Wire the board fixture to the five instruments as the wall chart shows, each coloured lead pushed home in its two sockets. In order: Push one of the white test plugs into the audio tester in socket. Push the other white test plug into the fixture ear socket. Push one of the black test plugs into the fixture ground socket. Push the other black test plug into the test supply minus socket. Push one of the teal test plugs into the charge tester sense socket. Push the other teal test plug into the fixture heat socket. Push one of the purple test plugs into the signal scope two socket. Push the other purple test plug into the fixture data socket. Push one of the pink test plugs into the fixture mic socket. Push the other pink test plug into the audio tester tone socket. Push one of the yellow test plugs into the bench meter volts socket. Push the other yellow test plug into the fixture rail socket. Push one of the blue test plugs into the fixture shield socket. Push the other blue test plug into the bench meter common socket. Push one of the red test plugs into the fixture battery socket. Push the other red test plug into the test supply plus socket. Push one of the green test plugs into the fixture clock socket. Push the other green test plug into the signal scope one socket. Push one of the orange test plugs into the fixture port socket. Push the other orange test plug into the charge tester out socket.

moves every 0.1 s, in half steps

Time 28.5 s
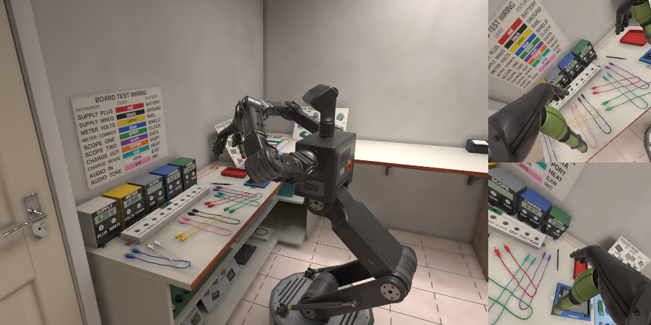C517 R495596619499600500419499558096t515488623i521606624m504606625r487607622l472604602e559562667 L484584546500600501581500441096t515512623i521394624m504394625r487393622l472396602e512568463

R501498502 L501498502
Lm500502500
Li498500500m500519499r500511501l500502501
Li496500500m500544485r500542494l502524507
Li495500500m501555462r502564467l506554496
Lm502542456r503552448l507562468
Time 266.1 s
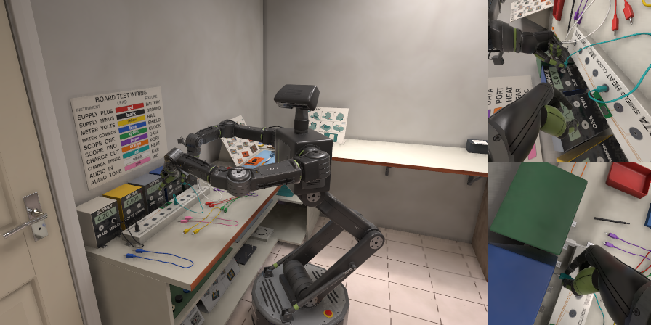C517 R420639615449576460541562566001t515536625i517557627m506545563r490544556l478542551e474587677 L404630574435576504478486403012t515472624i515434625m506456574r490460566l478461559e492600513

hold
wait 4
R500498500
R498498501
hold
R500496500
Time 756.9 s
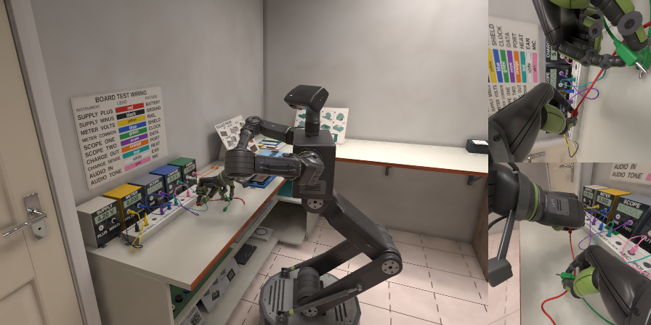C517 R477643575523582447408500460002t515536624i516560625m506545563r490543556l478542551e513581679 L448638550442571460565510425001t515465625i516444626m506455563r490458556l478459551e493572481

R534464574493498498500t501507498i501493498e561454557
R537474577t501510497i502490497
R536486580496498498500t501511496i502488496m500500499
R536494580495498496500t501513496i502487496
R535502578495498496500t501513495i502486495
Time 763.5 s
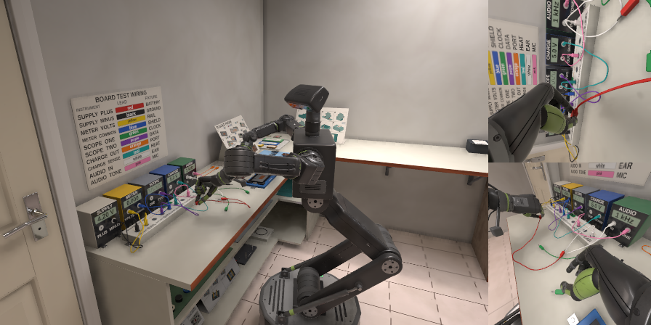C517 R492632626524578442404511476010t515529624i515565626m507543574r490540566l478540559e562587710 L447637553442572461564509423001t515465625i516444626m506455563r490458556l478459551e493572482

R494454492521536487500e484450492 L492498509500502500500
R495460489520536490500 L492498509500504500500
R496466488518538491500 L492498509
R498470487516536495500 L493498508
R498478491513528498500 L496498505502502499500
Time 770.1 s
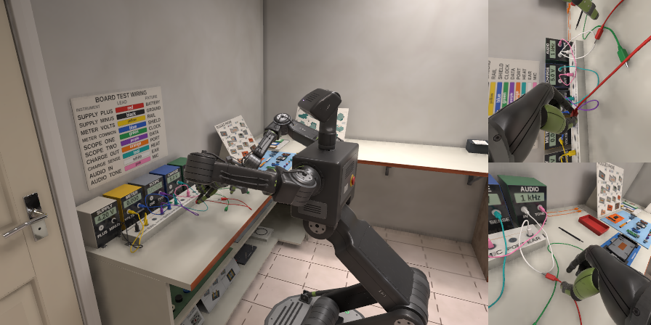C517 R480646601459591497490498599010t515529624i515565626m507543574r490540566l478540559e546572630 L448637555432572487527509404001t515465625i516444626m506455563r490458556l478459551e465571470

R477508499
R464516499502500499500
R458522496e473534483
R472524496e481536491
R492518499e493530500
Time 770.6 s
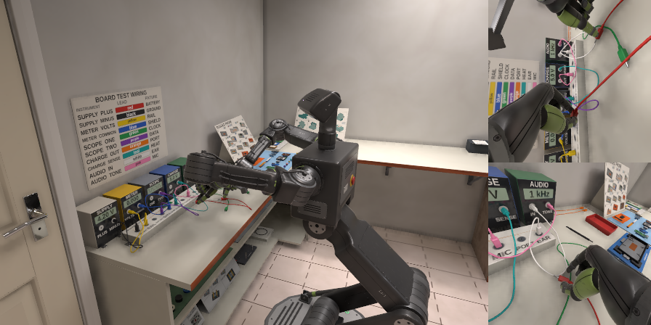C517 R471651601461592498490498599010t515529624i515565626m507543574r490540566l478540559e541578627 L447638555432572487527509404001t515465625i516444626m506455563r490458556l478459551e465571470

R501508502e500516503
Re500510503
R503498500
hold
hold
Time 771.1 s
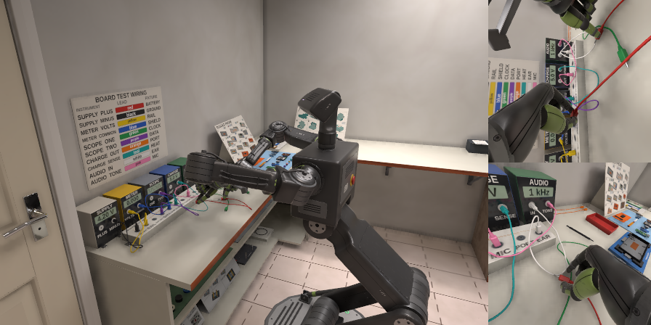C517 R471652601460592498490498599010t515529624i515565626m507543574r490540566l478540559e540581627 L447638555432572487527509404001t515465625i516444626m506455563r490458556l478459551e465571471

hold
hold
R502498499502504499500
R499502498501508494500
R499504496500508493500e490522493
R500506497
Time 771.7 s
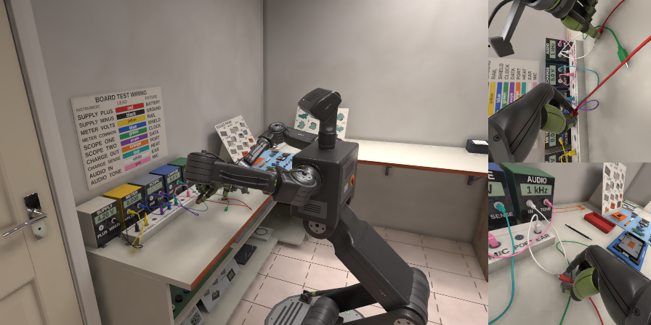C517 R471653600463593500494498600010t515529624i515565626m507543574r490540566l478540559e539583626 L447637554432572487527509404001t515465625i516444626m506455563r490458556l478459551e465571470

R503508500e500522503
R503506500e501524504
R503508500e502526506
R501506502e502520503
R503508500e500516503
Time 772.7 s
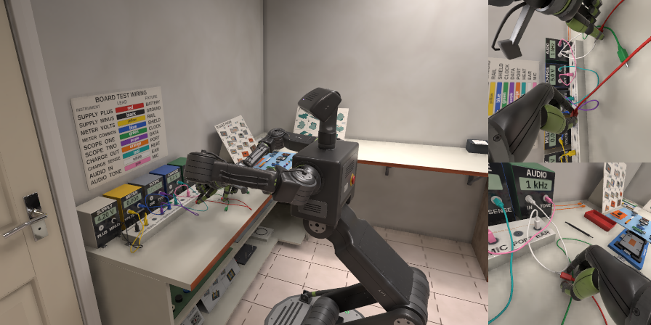C517 R471656600463593500494498600010t516529625i515565626m507543574r490540566l478540559e539590627 L448637555432572487527509404001t515465625i516444626m506455563r490458556l478459551e465571471

L503498500
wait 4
Rt498499500
hold
Rt498499499
hold
Rt499505500i500495500
Rt500504500
Rt500504500i501494500
Rt500506500i501494500
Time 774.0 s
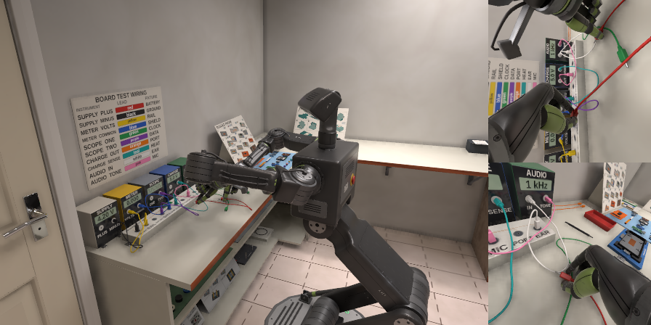C517 R471656600464593500494498600005t515532624i516560626m507543574r490540566l478540559e539590627 L448638555432572487527509404001t515465625i516444626m506455563r490458556l478459551e465571471

Ri501494500
Rt500503500i500497500 Lt503482493r500499499l500499500
Rt500506497i501493497
Rt501512496i502487495m500500497r500500497l501500498
Rt501514495i503485494
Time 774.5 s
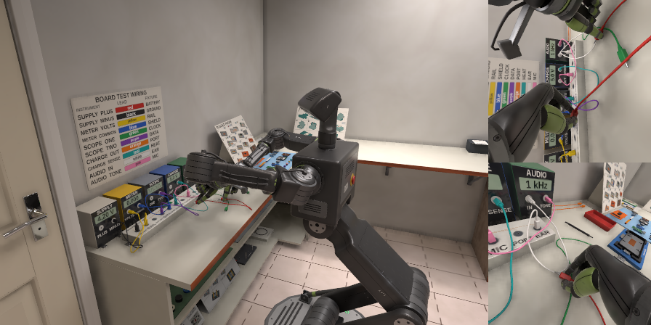C517 R471656601464593500494498600001t516534624i516556626m507543573r490540565l478540559e539590627 L447638555432572487527509404001t515465624i516444626m506455563r490457556l478458551e465571471

Rt500509497i501492497m500500497r500500497l501501497
Rt500510497i501490497m500500497r500500497
Rt500507498i500493498m500500497r500500497l500500498
Rm500500497r500500497l500500498
Ri501493497m500500497r500500497l500500498
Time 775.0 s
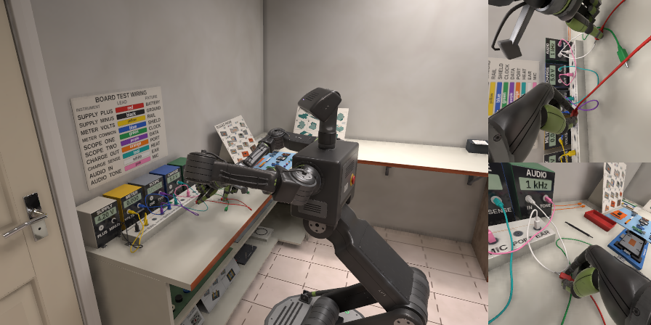C517 R471656601464593500494498600001t515534624i516557626m507544568r490540561l479540555e539590627 L448638555432572487527509404001t515465624i516444626m506455563r490457556l478458551e465571471

Rt500506498m500500497l500501498
hold
Rm500501498r500501499l500501498
R508488501t500508498i501492497r500501499 L502496499504500499500t503480493i503520492
R517470503i501491497m500501498r500501499 L500492497513498498500t504479492
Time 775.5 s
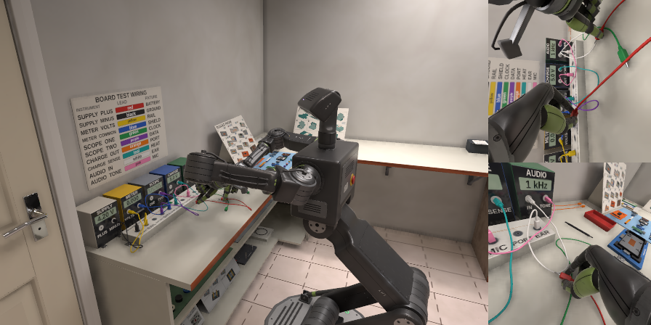C517 R471655601464593500494498600002t515534624i516557625m507545565r490541558l478541552e539589627 L447637555432572488527510404000t515465624i519444626m506455563r490457556l478458551e465571470

R519444506496500501500r499501499 L499482488522496496500i501521491
R517422510490500500500r499501499l500500499 L493466478532496494500i494520490
R506412518483498497500e540452530 L488450467538496492500t509481493i495521489
R488408524473496497500 L485436456539496489500t511481493i500521490
R473410527469500498500r500501499 L482422451538494487500e547516391
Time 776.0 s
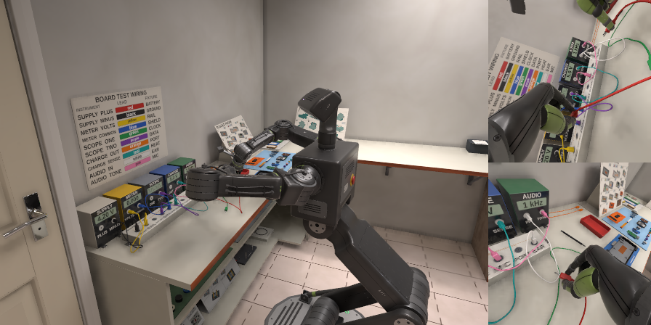C517 R473635604464593487493511599002t515534624i516557625m507545563r490542557l478542551e548579634 L445627548438578508533535412000t513465624i517445626m506455563r490457556l478458551e470577449

R461416528468504496500 L479416448537494486500t509478492i502520491e556512400
R454422529472508496500t502511497i502490497r500501499 L479416448534494482500
R451428528476512498500t502513496i502488495 L481416447533492481500t503478492i501520491
R449434525478518501500t502514495i503485494 L479416448532492479500i498522490
R451438524481524501500t502516494i503483493 L481416450531490478500
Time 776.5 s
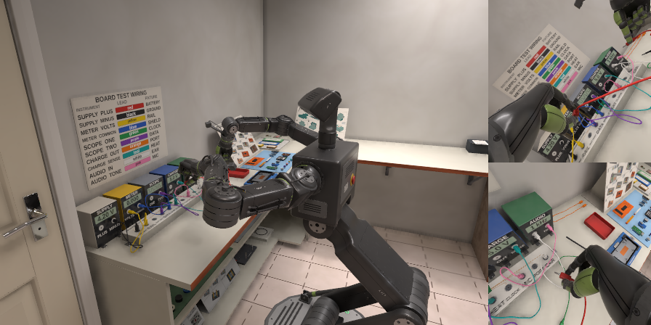C517 R460614610464587467503536593001t515535624i516556625m507545563r490543556l478542551e546574631 L439605535451582531547554430000t516465625i520445626m506455563r490457556l478458551e484583426

R460450520487524502500t502518494i503482493 L485430459525490479500t506478492i500521491
R475468513492520503500i503481492 L493454473517492485500i503520492
R489482508495514504500t502518494 L498476487508496491500
R496492505t502515495i502484493m500500499 L500490497t502479492i504520491
Rt503508498i497489496
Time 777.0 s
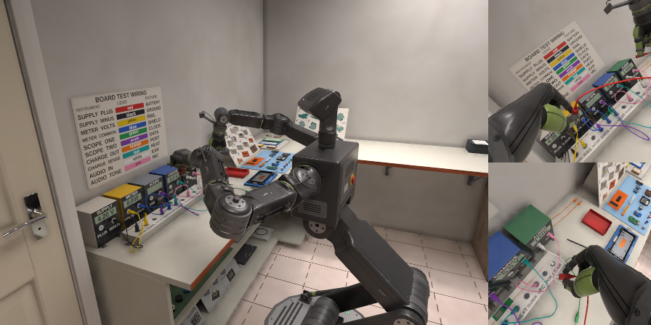C517 R453606613458584466516544589000t514536624i522556626m507545563r490543556l478542551e541572626 L436595528459582539557557441000t520464625i516444626m506455563r490457556l478458551e489585422

Rt505506498i496491496 Lt499480492i504521491
Ri498491497
Ri500491497
Ri501492497
Lt498480492
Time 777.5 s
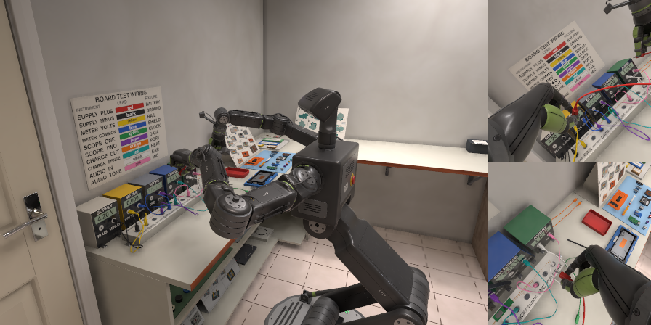C517 R453607613458584466516543589002t517534624i516557625m507545562r490543556l478542551e541572626 L436594528459582539557557441000t520465625i516444626m506455563r490457556l478458551e489585422

hold
hold
Rt500508498
B500502500
B502507501
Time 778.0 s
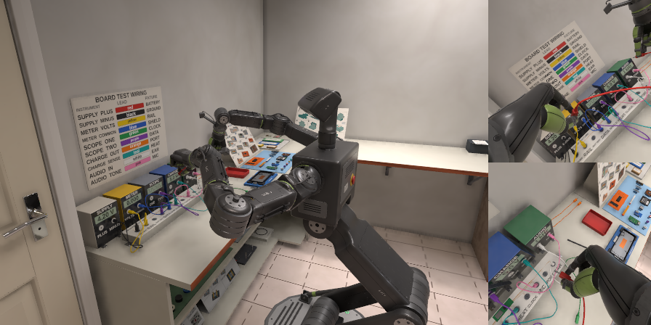C517 R453607613458584466516544589002t517534624i516557625m507545562r490543556l478542551e541572625 L436594528459583539557556441000t516465624i516444626m506455563r490457556l478458551e489585421

B504515503
B505524506
R498498494 B507532507
B509539508
B510545510
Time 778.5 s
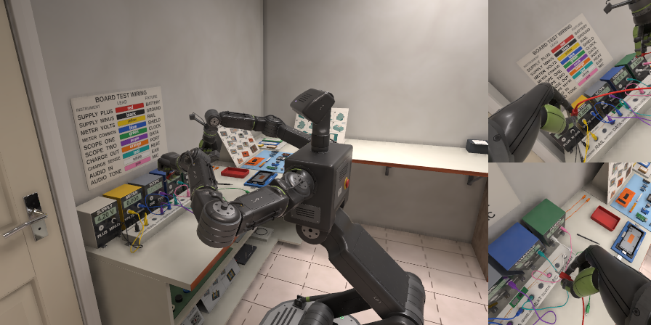C517 R441606600458584465514544589002t517534624i516557625m507545562r490543556l478542551e529572614 L426594515458583538558556442000t516465624i516444626m506455563r490457556l478458551e480585409

B510550511
L502498499 B511554511
B512557512
Rt499508497 B513559513
B513560513
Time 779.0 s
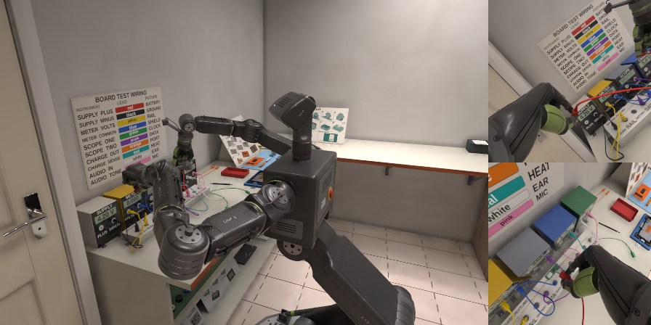C517 R416606571460584464510543589002t517534624i516557625m507545562r490543556l478542551e504572590 L405594486457582536561557445000t516465624i516444626m506455563r490457556l478458551e465585383

B513560513
B513558512
B512555512
Lt501480492i504522490 B511551511
B510545510
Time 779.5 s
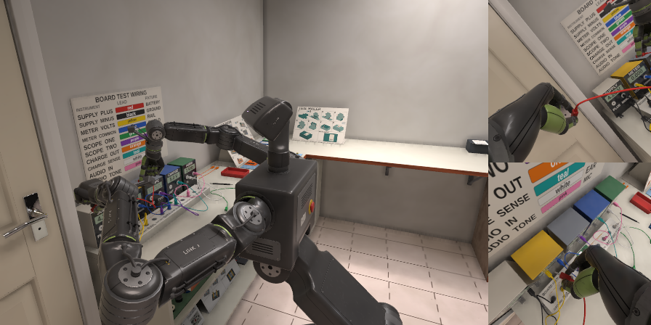C517 R394607543462584462506543590002t515534624i516557625m507545562r490543556l478542551e479572563 L386595457455583534563556447000t516465624i516444626m506455563r490457556l478458551e449585354

B508538508
B507532507
B505524505
B503516503
B502508502
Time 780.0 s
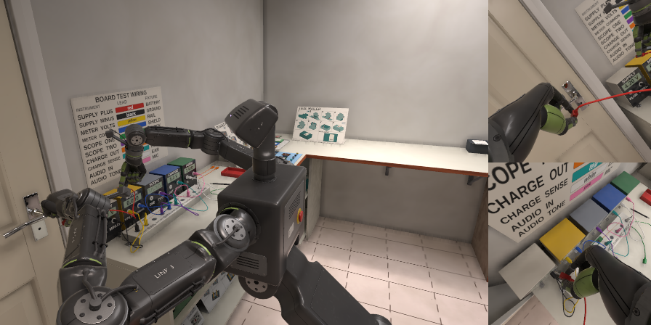C517 R380606524463584461504543590002t515534624i516557625m507545562r490543556l478542551e467572549 L375595438454582533565557449001t514465624i516445626m506455563r490457556l478458551e442585340

hold
hold
hold
hold
hold
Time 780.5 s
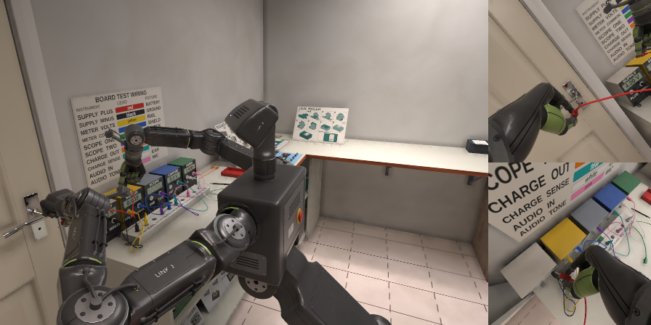C517 R380606524463584461504544590002t515534624i516557625m507545562r490543556l478542551e466572549 L375594438454582533565557449001t514465624i516445626m506455563r490457556l478458551e441585339

hold
hold
hold
R499508488498508501500 L492512503505498496500
R494520472494516502500 L480532503510494493500
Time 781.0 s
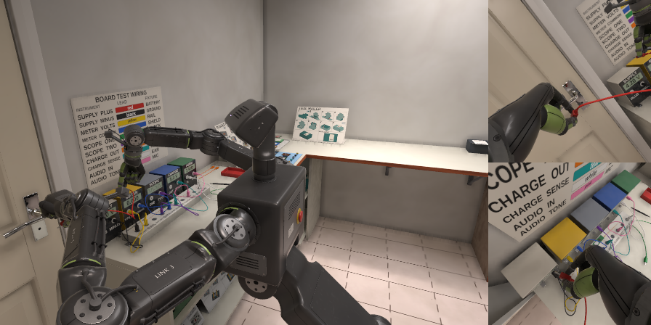C517 R379607523461584461506544590002t515534624i516557625m507545562r490543556l478542551e465572548 L374596438455582534566557450001t514465624i516445626m506455563r490457556l478458551e441585339

R491536457492522503500 L465552503515492489500
R488548449494528505500 L455566506517490485500t504479492i503520491
R488556449493532508500 L452572508517488485500
R488562457493530508500 L452572508516488488500
R491568467495526506500 L454572509515488487500t505479493i499521491
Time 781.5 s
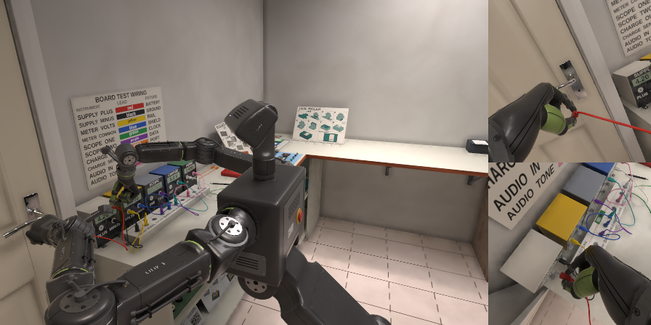C517 R375621511448579468526551582002t515534624i516557625m507545562r490543556l478542551e459580541 L362614440462582542577554465000t512464624i522445626m506455563r490457556l478458551e436586343

R495568476495522506500e483532480 L456568508513488488500t507480493i498521490
R498554487496514505500 L466550505511490492500
R500534497498504501500 L481528504508492494500t510479493i503520491
R503516500t501508498 L494512502
Rt502508498
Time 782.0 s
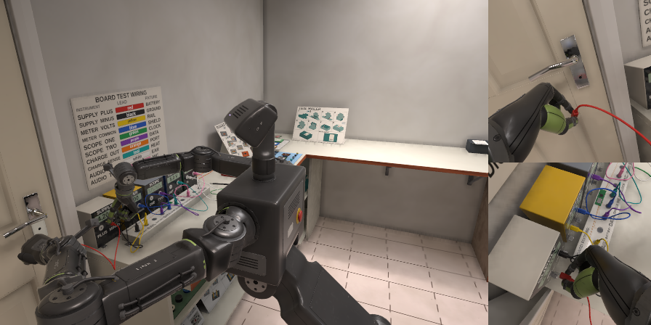C517 R373634507443577472533553578002t515534624i516557625m507545562r490543556l478542551e457586539 L354627442465581547583550476001t517466625i516445626m506455563r490457556l478458551e431588347

Lt503478492
hold
R501498502
Lt500478492
hold
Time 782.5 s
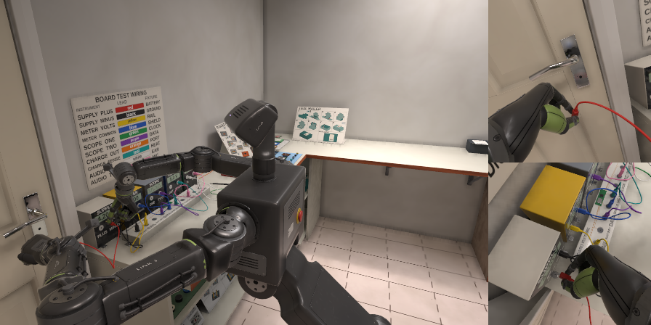C517 R373634508443577472533553578002t516534624i516557625m507545562r490543556l478542551e457586538 L354627441465581547583550476001t518466625i516445626m506455563r490457556l478458551e431588347

hold
hold
hold
hold
R499502498500498500500 Le502506499
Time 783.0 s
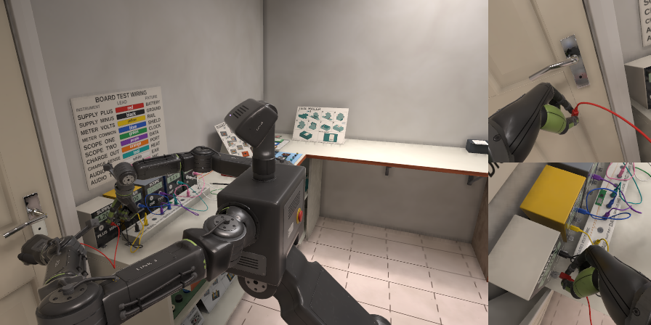C517 R373634507443577472533553578002t516534624i516557625m507545562r490543556l478542551e457586538 L354627441465581547583550476001t517466625i516445626m506455563r490457556l478458551e431588347

R496508495499496498500 Lt500479492
R494516492498492497500
R490518490499490498500 L501494502
R491516494500492497500
R493506500
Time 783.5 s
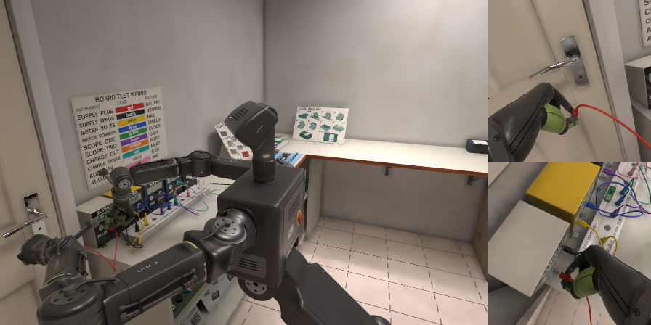C517 R370639505447578467529553580002t516534624i516557625m507545562r490543556l478542551e456590535 L354627441465581547583550476001t515466625i516445626m506455563r490457556l478458551e431589347

hold
R501498502
hold
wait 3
R501496502
R498496504
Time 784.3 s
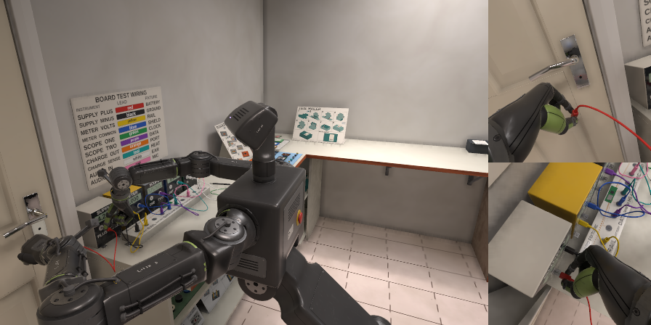C517 R369639506447578467529553580002t516534624i516557625m507545562r490543556l478542551e455590534 L354627441465581547583550476001t515466625i516445626m506455563r490457556l478458551e431589347

R495496504
R495498504
R495498504
R496498505t501509498i502490497
Rt502511497i502488496
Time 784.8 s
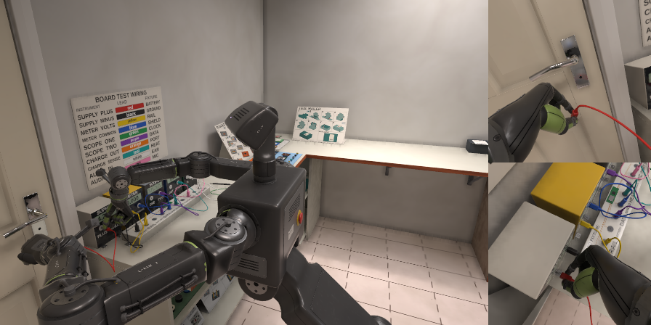C517 R368639506447578467529553580001t514534624i516557625m507545562r490543556l478542551e455590533 L354626441465581547583550476001t515466625i516445626m506455563r490457556l478458551e431589347

R498498504t502513497i502486495
Rt503514496i502484494
Rt504516495i503482493
Rt505518493i504480491
hold
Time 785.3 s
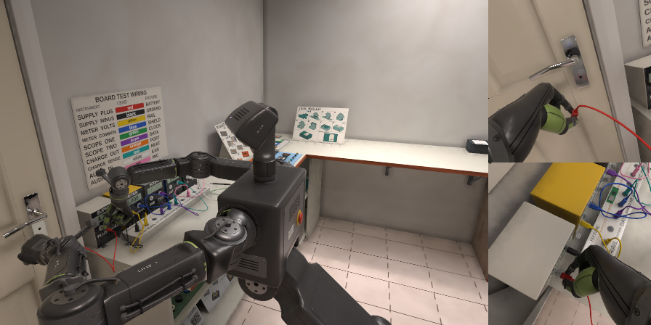C517 R368639506447579467529553580000t514535624i516557625m507545562r490543556l478542551e455590533 L354627441465581547583550476001t515466625i516445626m506455563r490457556l478458551e431589347

hold
R503496500
R507496500
R509498498
R510498497t503515495i503484493
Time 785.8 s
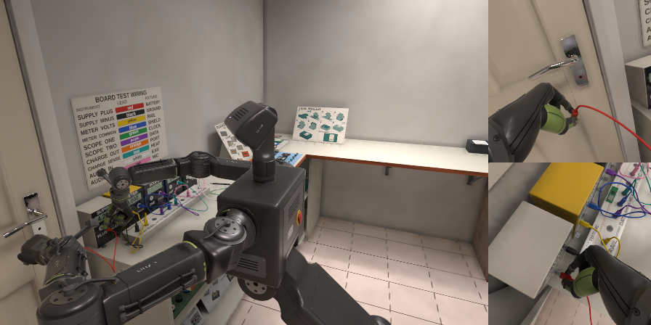C517 R369639506447578467529553580001t516535624i516556625m507545562r490543556l478542551e455590534 L354627442465581547583550476001t515466625i516445626m506455563r490457556l478458551e431589347

Rt502509497i502490496
Rt502507498i501492497
hold
hold
hold
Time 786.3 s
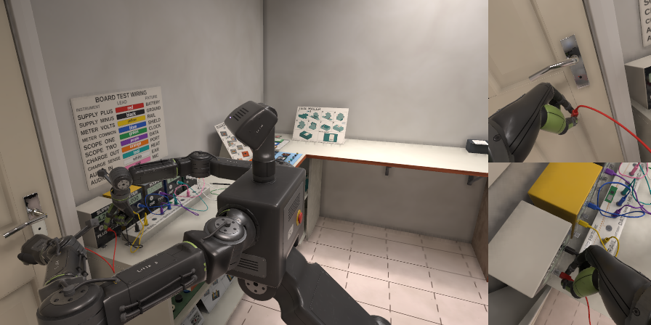C517 R370639506447578467529553580002t516534624i516557625m507545562r490543556l478542551e455590534 L354627441465581547583550476001t515466625i516445626m506455563r490457556l478458551e431589347

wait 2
R503500500
hold
R500498500
R498498501
hold
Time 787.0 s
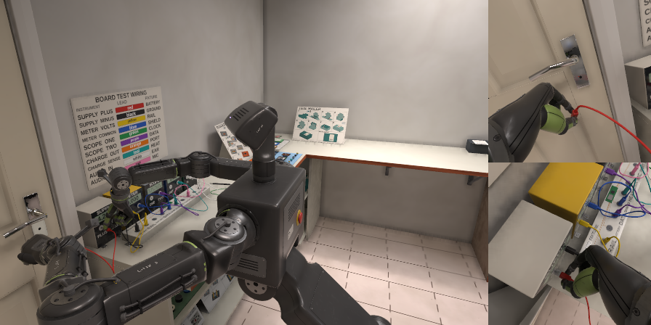C517 R369639506447578467529553580002t516534624i516557625m507545562r490543556l478542551e455590534 L354627441465581547583550476001t515466625i516445626m506455563r490457556l478458551e431589347

R501498502
R500498503
R500498503
R500496503
R498496501
